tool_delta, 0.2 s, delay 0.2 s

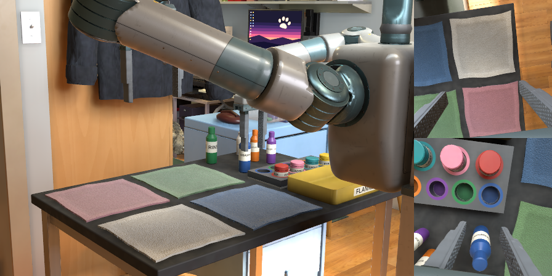R 148 421 1751, 0 100 0, -78 0 -62, 61. L -125 200 1345, 0 100 0, -77 0 -64, 128. Base. Camera 1274, 0 22 98, 100 -1 0

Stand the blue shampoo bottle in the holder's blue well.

R461502526500499500500 L500500500 B500500500
